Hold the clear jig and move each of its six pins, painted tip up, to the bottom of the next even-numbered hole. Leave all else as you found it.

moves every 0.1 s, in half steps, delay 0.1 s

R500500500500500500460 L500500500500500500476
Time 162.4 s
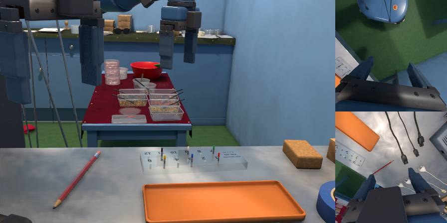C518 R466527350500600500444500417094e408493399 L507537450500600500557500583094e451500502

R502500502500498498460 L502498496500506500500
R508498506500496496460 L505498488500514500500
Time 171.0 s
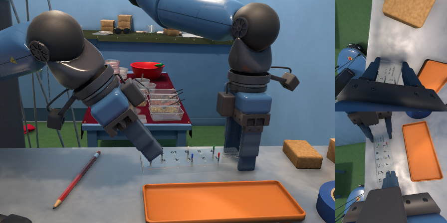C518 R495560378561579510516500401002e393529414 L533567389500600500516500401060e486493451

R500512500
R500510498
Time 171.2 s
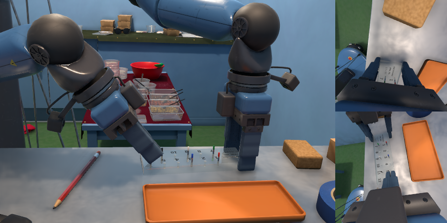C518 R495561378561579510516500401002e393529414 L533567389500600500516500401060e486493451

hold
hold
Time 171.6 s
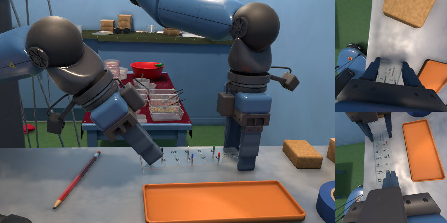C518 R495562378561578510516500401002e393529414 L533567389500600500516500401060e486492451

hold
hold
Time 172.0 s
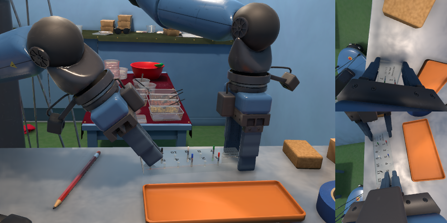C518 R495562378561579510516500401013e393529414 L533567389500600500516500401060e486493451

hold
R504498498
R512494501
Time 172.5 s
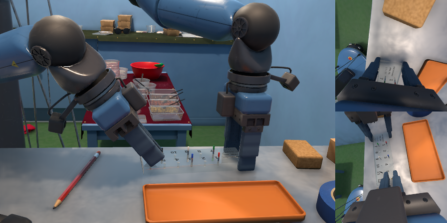C518 R496561378561579510516500401013e394529413 L533567389500600500516500401060e486493451

R550496508
R556500509
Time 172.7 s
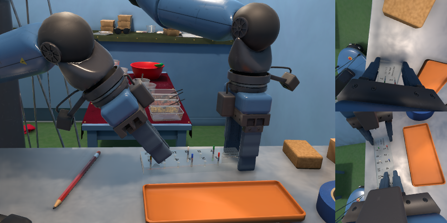C518 R500560378561579510516500401013e397529412 L533567389500600500516500401060e486493451

R554502508
R542500506
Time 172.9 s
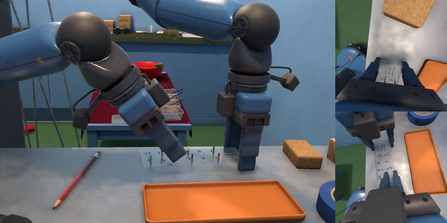C518 R506560380561579510516500401013e402527411 L533567389500600500516500401060e486493451

R526500503
R512504501
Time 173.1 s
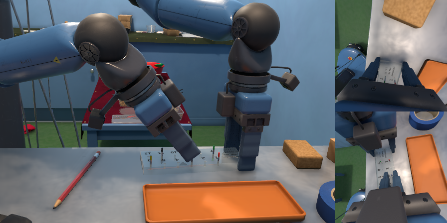C518 R511561380561579510516500401013e405526409 L533567389500600500516500401060e486493451

R504506500
hold
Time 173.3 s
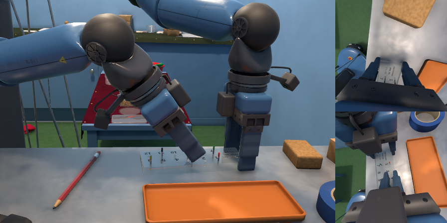C518 R513561380561579510516500401013e406526409 L533567389500600500516500401060e486493451

R500502500
R500502500500500500487
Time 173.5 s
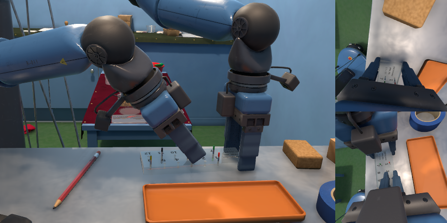C518 R513561381561579510516500401013e406526409 L533567389500600500516500401060e486493451

hold
hold
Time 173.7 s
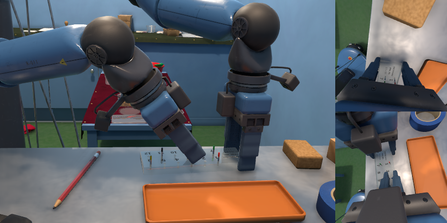C518 R513562381561579510516500401013e406526409 L533567389500600500516500401060e486493451

hold
hold
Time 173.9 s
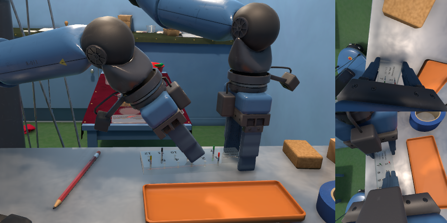C518 R513562381561579510516500401002e406526409 L533567389500600500516500401060e486493451

hold
R502496500
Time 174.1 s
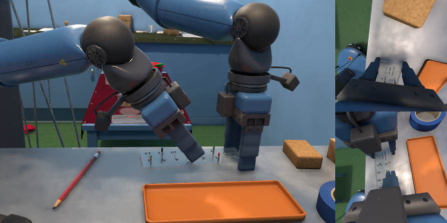C518 R513562381561579510516500401002e406526409 L533567389500600500516500401060e486493451

R500492500
R500488500
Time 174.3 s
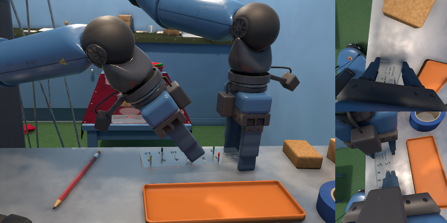C518 R513561381561579510516500401002e406526409 L533567389500600500516500401060e486493451

R500488500
R500488500
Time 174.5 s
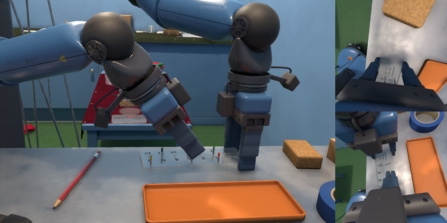C518 R513560381561579510516500401002e406526409 L533567389500600500516500401060e486493451

R498490500
R490494498
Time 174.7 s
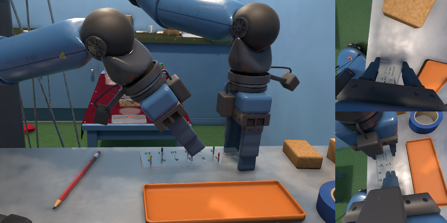C518 R513558381561579510516500401002e406526409 L533567389500600500516500401060e486493451

R480498495
R476500495
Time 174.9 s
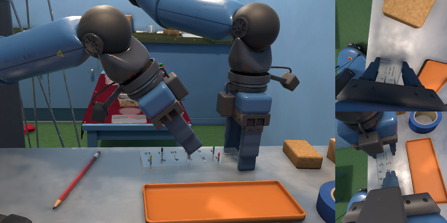C518 R511558380561579510516500401002e406526409 L533567389500600500516500401060e486493451

R478500495
R486504497
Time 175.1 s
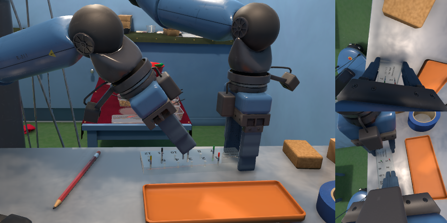C518 R508558380561579510516500401002e404527410 L533567389500600500516500401060e486493451

R496506498
R500506498
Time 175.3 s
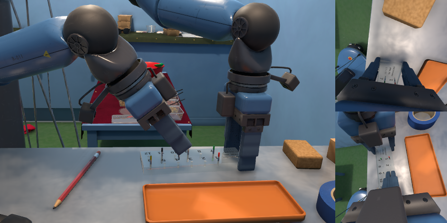C518 R507558380561579510516500401002e402527410 L533567389500600500516500401060e486493451

hold
hold
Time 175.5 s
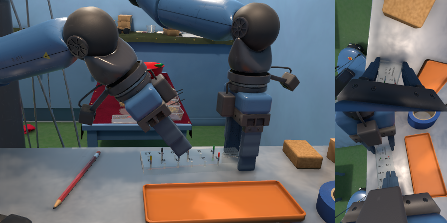C518 R507559380561579510516500401002e402527410 L533567389500600500516500401060e486493451

R500504500
R500508500
R500510500
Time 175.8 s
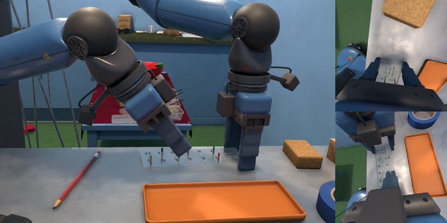C518 R507559380561579510516500401002e402527410 L533567389500600500516500401060e486493451

R500510500
R500510500
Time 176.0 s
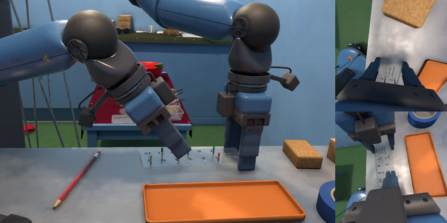C518 R507560380561579510516500401002e402527410 L533567389500600500516500401060e486493451

R500512500
R500512500
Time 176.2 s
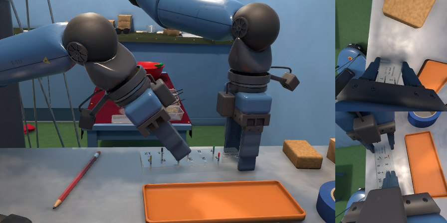C518 R507561380561579510516500401002e402527410 L533567389500600500516500401060e486493451

R500510500
hold
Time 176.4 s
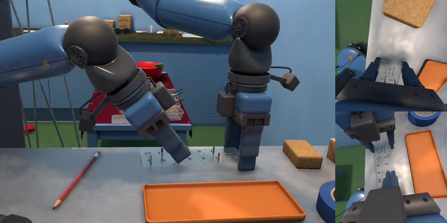C518 R507562380561579510516500401002e402527411 L533567389500600500516500401060e486493451

hold
R500506500
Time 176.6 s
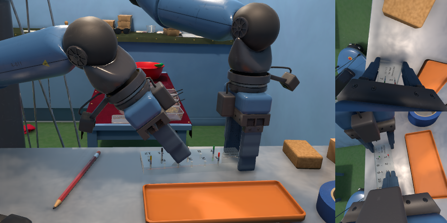C518 R507562380561578510516500401002e402527411 L533567389500600500516500401060e486492451

R500504500500500502511
hold
R500502500
hold
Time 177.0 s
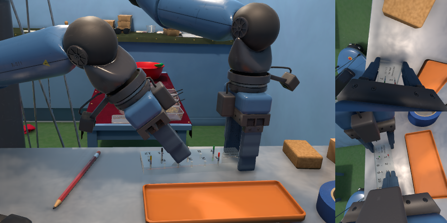C518 R507562380561579510516500401002e402527411 L533567389500600500516500401060e486493451

hold
hold
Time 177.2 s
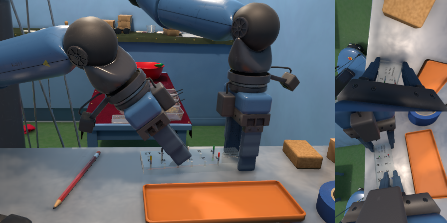C518 R507562380561579510516500401013e402527411 L533567389500600500516500401060e486493451

hold
R500490500
R500480500
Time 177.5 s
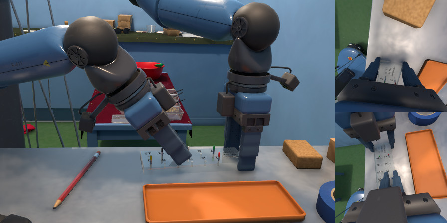C518 R507562380561579510516500401013e402527411 L533567389500600500516500401060e486493451

R498480502
R494484506
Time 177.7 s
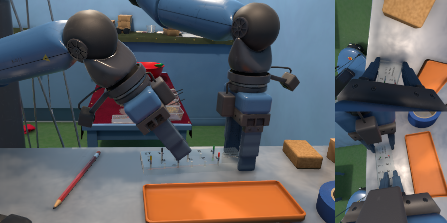C518 R507559380561579510516500401013e402527411 L533567389500600500516500401060e486493451

R477492521
R465498532
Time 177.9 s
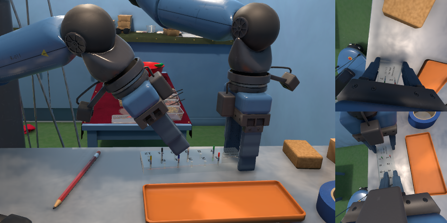C518 R505557381561579510516500401013e401528411 L533567389500600500516500401060e486493451

R471510525
R487518511
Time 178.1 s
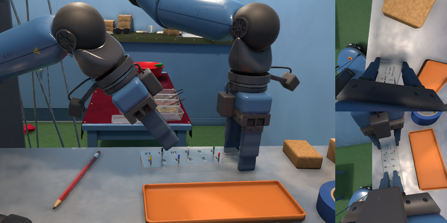C518 R501558385561579510516500401013e397529413 L533567389500600500516500401060e486493451

R498518504
R500516500
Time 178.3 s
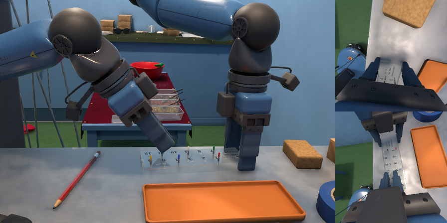C518 R500560386561579510516500401013e395529415 L533567389500600500516500401060e486493451

R500510500
hold
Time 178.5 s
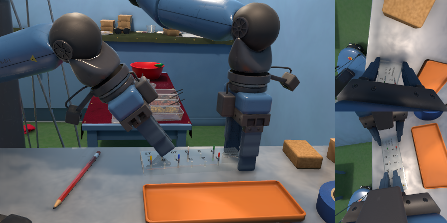C518 R500561386561579510516500401013e394529415 L533567389500600500516500401060e486493451

hold
R500500500500500500487
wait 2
R502500498
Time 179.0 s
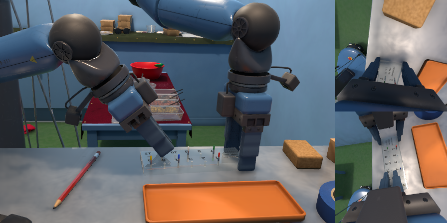C518 R500562386561579510516500401013e394529415 L533567389500600500516500401060e486493451

hold
hold
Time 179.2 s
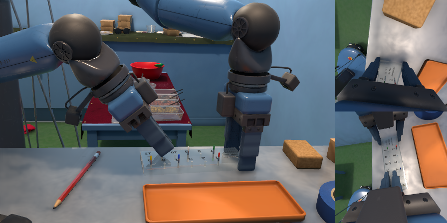C518 R500561386561579510516500401003e394529415 L533567389500600500516500401060e486493451

hold
hold
R500496500
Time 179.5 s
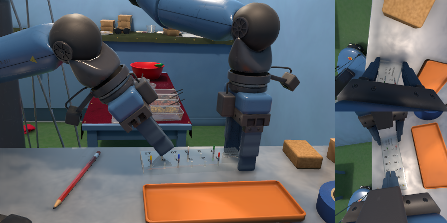C518 R500561386561579510516500401002e394529415 L533567389500600500516500401060e486493451

R500492500
R500490500
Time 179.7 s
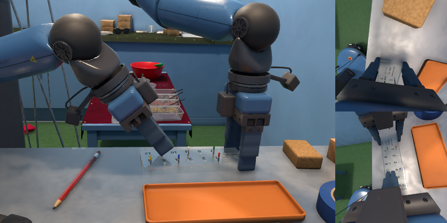C518 R500561386561579510516500401002e394529415 L533567389500600500516500401060e486493451

R500488500
R500488500
